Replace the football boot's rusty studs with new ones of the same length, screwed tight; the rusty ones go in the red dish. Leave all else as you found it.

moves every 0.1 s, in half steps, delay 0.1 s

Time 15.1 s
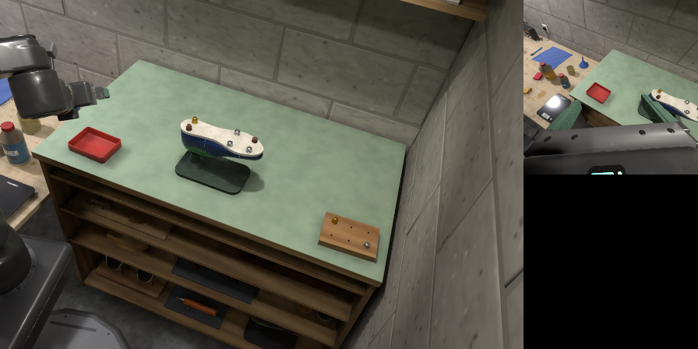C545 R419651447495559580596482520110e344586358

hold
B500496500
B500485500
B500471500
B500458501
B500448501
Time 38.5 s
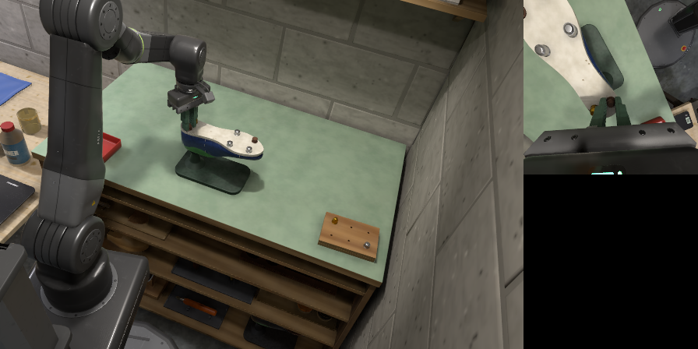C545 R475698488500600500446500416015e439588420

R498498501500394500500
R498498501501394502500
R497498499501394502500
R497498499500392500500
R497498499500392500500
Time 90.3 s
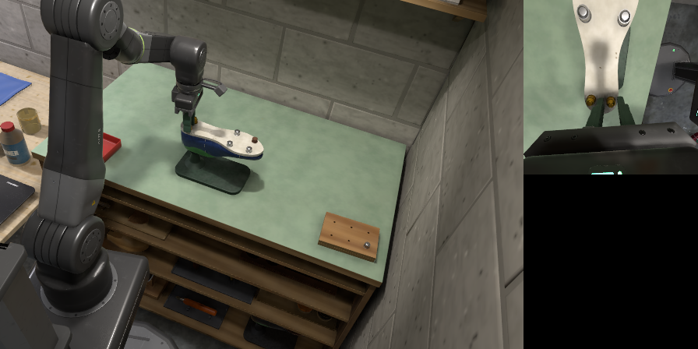C545 R475699488500600500504500400024e439588421

R499498498500392500500
R499498498500392500500
R499498498500402500500
R498498496500440500500
R499500498500480500500
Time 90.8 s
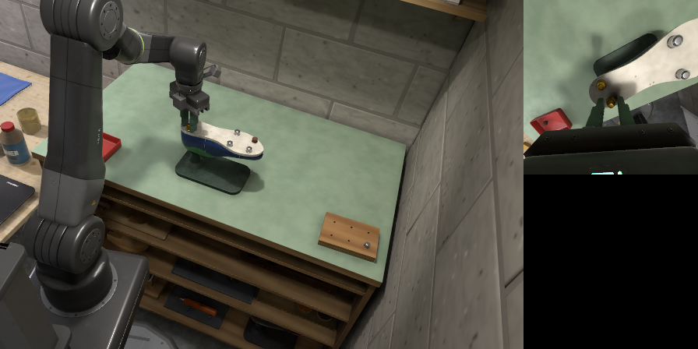C545 R475699488500600500584500445024e439588421

hold
R499498498500500500476
hold
hold
hold
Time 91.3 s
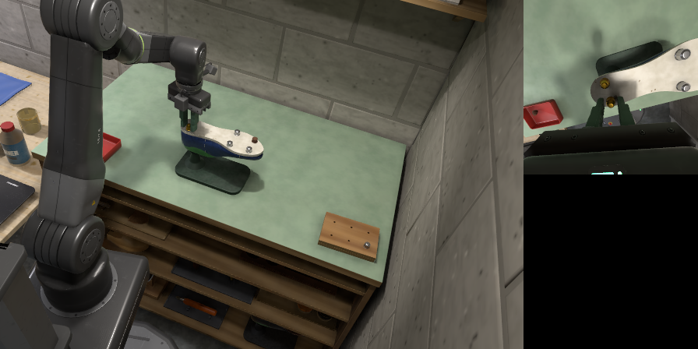C545 R475699488500600500586500449016e439588421

hold
hold
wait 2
R499500498500546500500
R499500498502592499500
R499500498502606499500
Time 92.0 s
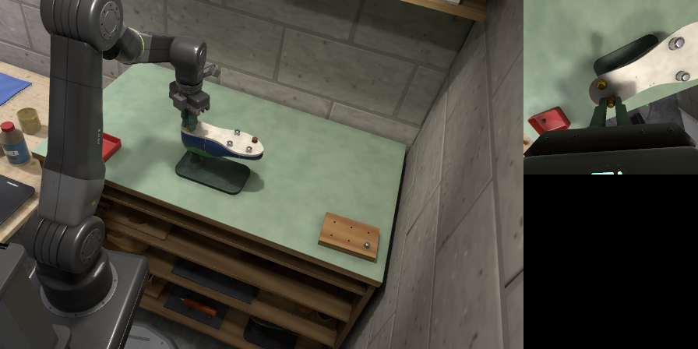C545 R475699488500600500563500423015e439588420

R499500498500606500500
R497500499500606500500
R497500499500606500500
R497500499500606500500
R499500498500606500500
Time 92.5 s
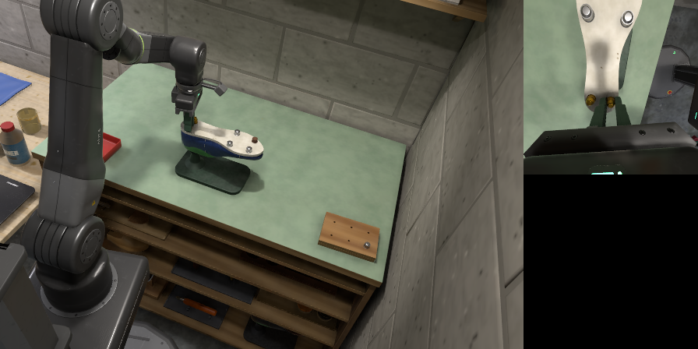C545 R475699488500600500467500406015e439588421

R499500498500608500500
R499500498500608500500
R497500499500606500500
R497500499500606500500
R497500499500606500500
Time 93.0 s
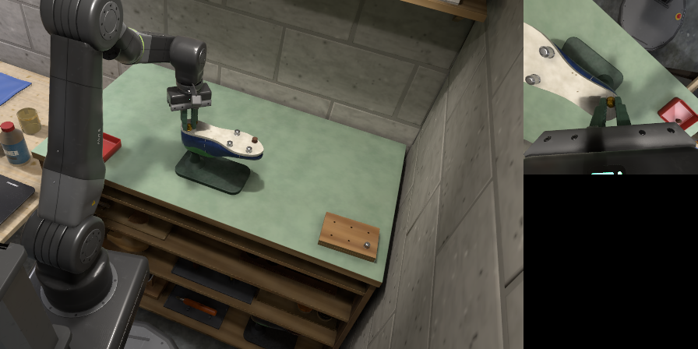C545 R475699488500600500402500480015e439588421

R499500498500606500500
R499500498500608500500
R499500498500608500500
R499500498500606500500
R499500498499606498500
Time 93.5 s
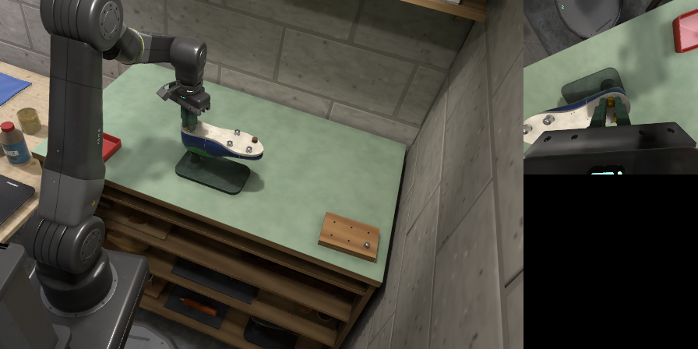C545 R475699488500600500432500573015e439588421

R499500498499606498500
R499500498500606500500
R499500498500608500500
R499500498500608500500
R499500498500606500500
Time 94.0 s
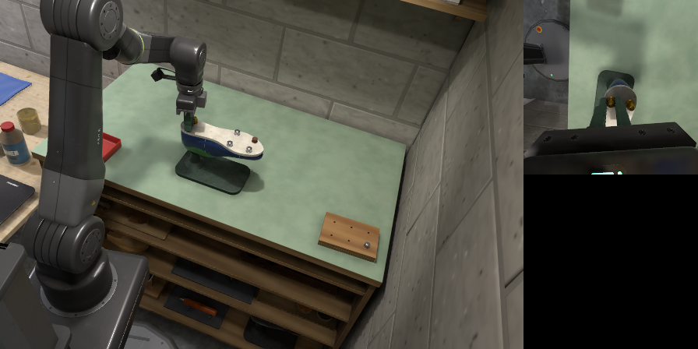C545 R475699488500600500528500596015e439588421

R499500498500606500500
R499500498500606500500
R499500498500608500500
R499500498499608498500
R499500498499598498514
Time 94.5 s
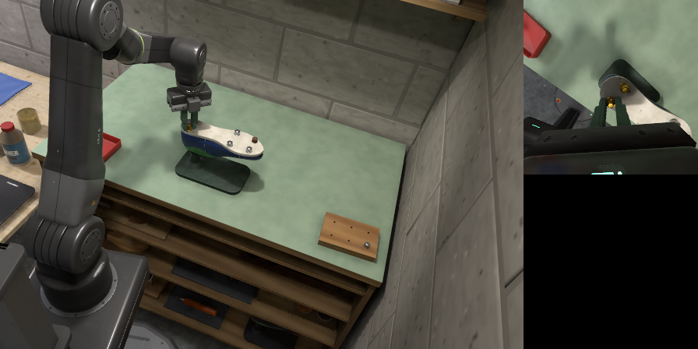C545 R475699488500600500597500525015e439588421

R499500498500560500509
R499500498500522500500
hold
hold
hold
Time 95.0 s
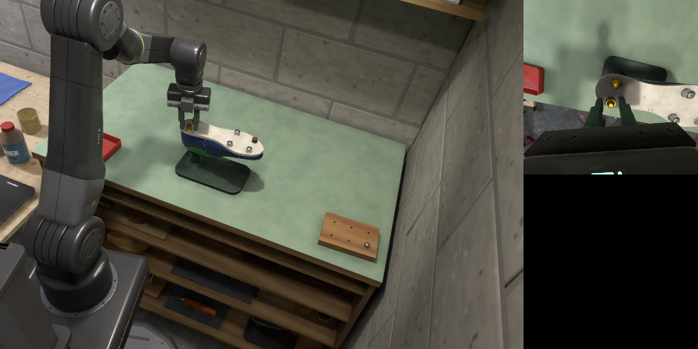C545 R475699488500600500600500498024e439588421

R499498498500492500500
R499498498500454500500
R499498498500416500500
R499498498500400500500
R499498498500396500500
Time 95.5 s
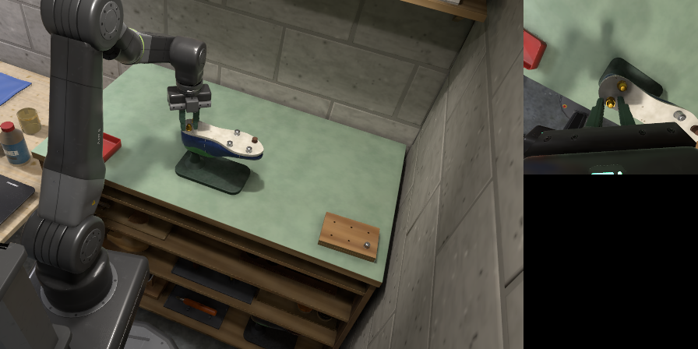C545 R475699488500600499587500549024e439588421

R499500498501396502500
R499500498501398502500
R499498498500398500500
R497498499500396500500
R497498499500396500500
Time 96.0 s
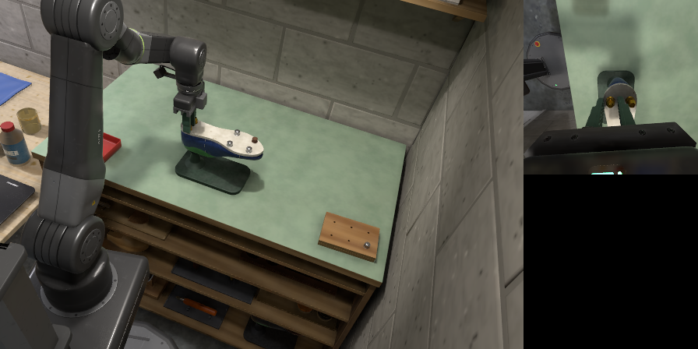C545 R475699488500600500506500600024e439588421

R499498498500396500500
R498498496500396500500
R498498496500396500500
R499498498500398500500
R499498498500398500500
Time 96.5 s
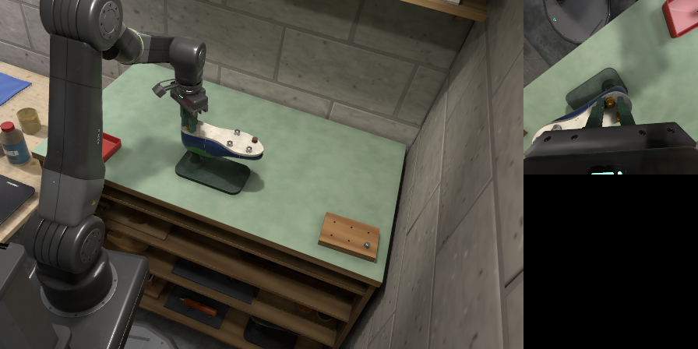C545 R475699488500600500419500559024e439588421

R499500498500396500500
R499500498500396500500
R499498498500396500500
R499498498500396500500
R499498498500398500500
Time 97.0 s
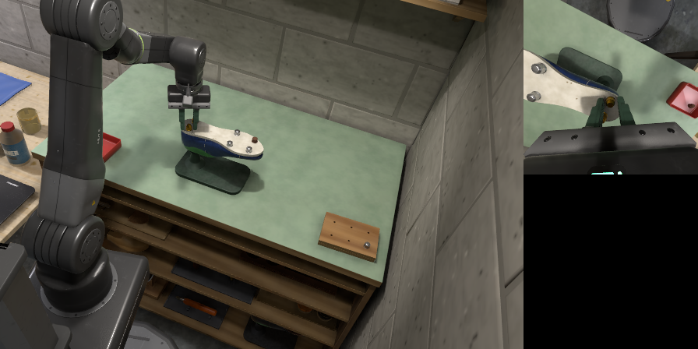C545 R475699488500600500407500463024e439588421

R499498498500404500500
R499498498500440500500
hold
hold
R499498498500500500476
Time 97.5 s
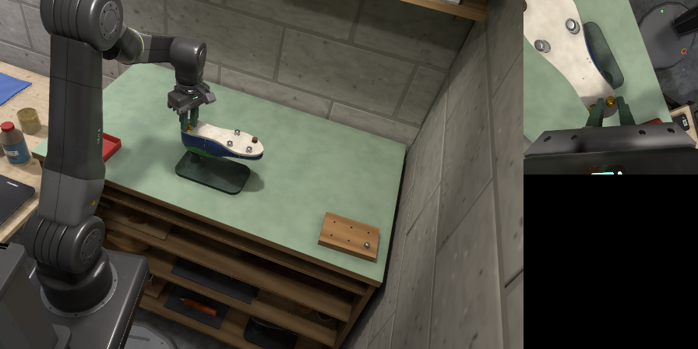C545 R475699488500600500433500426024e439588421

hold
hold
hold
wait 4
R499500498500542500500
R499500498500584500500
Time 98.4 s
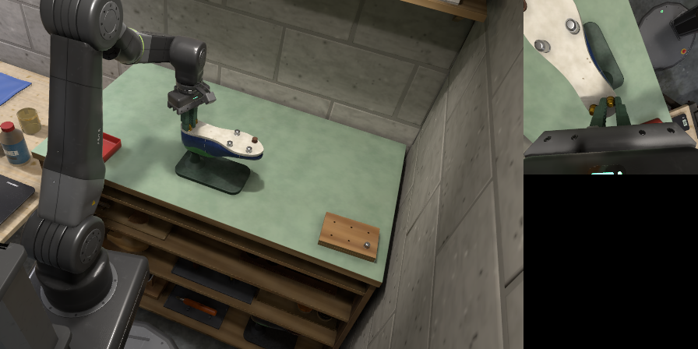C545 R475699488500600500430500429015e439588421

R499500498500598500500
R499500498500598500500
R499500498500598500500
R499500498500598500500
R499500498500598500500
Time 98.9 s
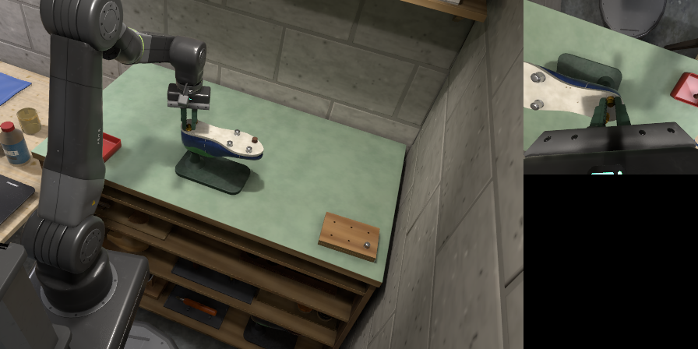C545 R475699488500600500401500514015e439588421

R499500498500598500500
R499500498500598500500
R497500499500598500500
R497500499500598500500
R497500499500598500500
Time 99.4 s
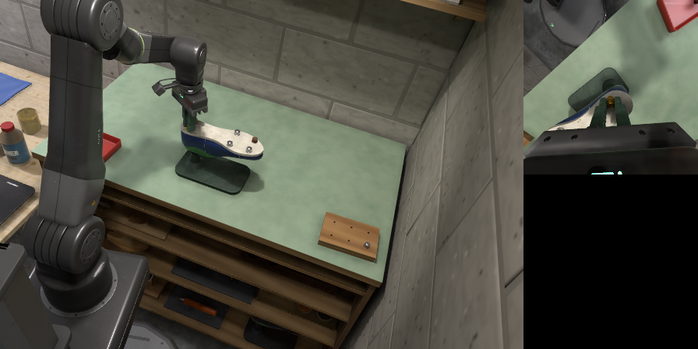C545 R475699488500600500454500589015e439588421

R497498499500600500500
R497498499500600500500
R499498498500600500500
R499500498502600499500
R499500498499600498500
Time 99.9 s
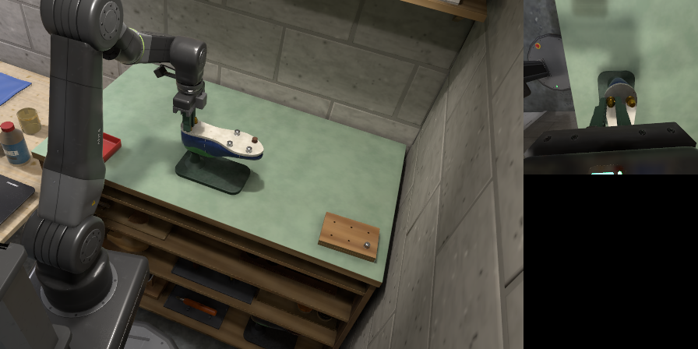C545 R475699488500600500545500589015e439588420

R499498498500598500500
R499498498500598500500
R499498498500596500500
R499498498500580500500
R499498498500560500514
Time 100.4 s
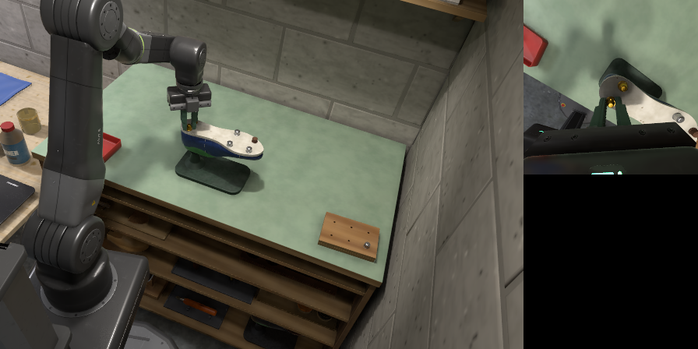C545 R475699488500600500598500519015e439588421

R499500498500534500509
hold
hold
hold
R499498498
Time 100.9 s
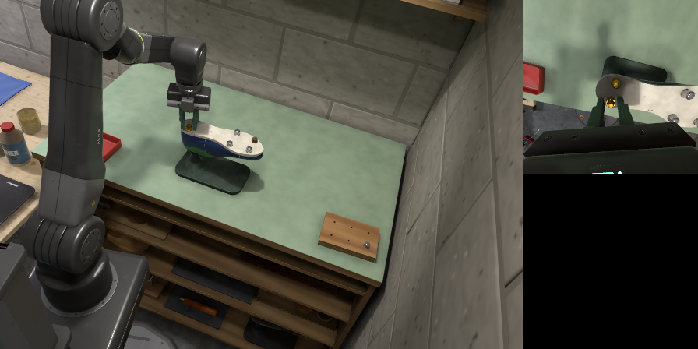C545 R475699488500600500600500499024e439588421

hold
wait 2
R504472498
R514448496500504500500
R548450491500512500500
R584468488500520500500
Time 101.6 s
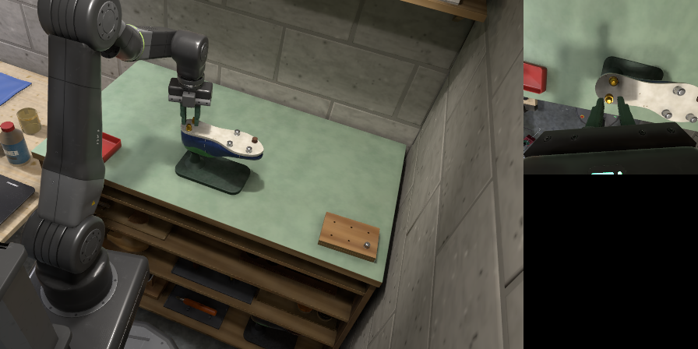C545 R477692488500600500600500496024e440586417

R601484488500522500500
R605492486500522500500
R605496486499522498500
R603498487501522497500
R592500487501520497500
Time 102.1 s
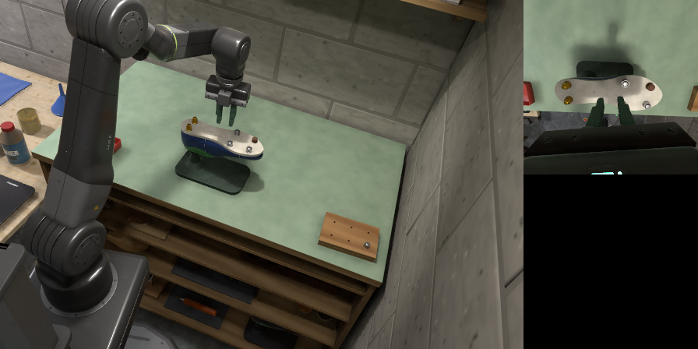C545 R506689484500600500597500475024e453591421

R578502489500516500500
R553512493500510500500
R530518494499506498500
R512510497
R501502497
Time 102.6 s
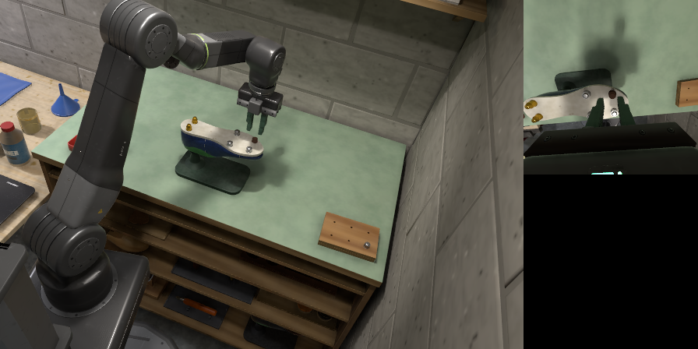C545 R522692482500600500593500464024e461595425

hold
hold
hold
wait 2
R496498500
hold
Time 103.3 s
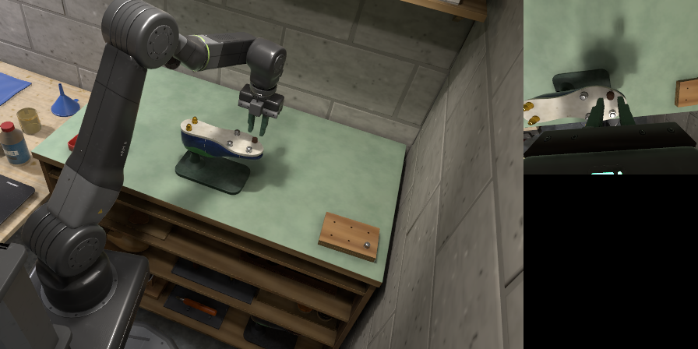C545 R522692482500600500593500464024e461595425

hold
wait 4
R498514496
R498530496
R498532496
R497524497
